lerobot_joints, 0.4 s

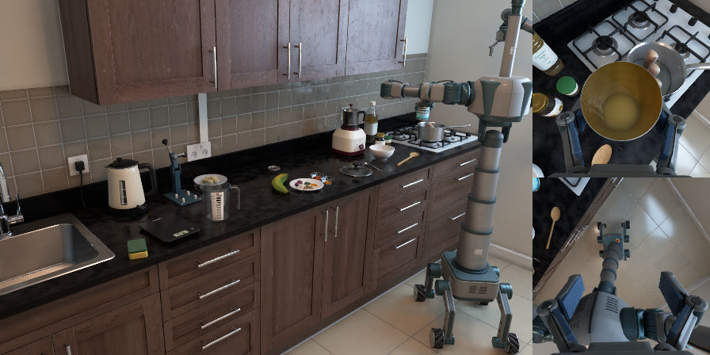R joints 135 27 -86 86 -49 115 -110, 369 -115 1523, 0 0 -100, 0 -100 0, 96. L joints 84 58 -89 123 -140 72 -106, 556 228 1185, 74 1 -68, 1 -100 -1, 73. Torso joints 537. Base. Camera -2392 942 1747, 94 9 -34, 9 -100 0
{"right_j1.pos": 135.1, "right_j2.pos": 27.5, "right_j3.pos": -85.6, "right_j4.pos": 86.2, "right_j5.pos": -48.6, "right_j6.pos": 114.9, "right_j7.pos": -110.2, "right_grip.pos": 100, "left_j1.pos": 84.2, "left_j2.pos": 57.6, "left_j3.pos": -88.7, "left_j4.pos": 123.0, "left_j5.pos": -140.2, "left_j6.pos": 71.6, "left_j7.pos": -105.8, "left_grip.pos": 76, "t1.pos": 536.9, "forward.pos": 0.0, "left.pos": 0.0, "turn_left.pos": 0.0}

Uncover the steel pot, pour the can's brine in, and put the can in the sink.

{"right_j1.pos": 135.3, "right_j2.pos": 27.0, "right_j3.pos": -85.6, "right_j4.pos": 86.1, "right_j5.pos": -48.4, "right_j6.pos": 114.8, "right_j7.pos": -109.8, "right_grip.pos": 100, "left_j1.pos": 84.1, "left_j2.pos": 58.2, "left_j3.pos": -88.7, "left_j4.pos": 123.3, "left_j5.pos": -140.2, "left_j6.pos": 71.1, "left_j7.pos": -105.9, "left_grip.pos": 67, "t1.pos": 536.9, "forward.pos": -39.3, "left.pos": 39.4, "turn_left.pos": 0.0}
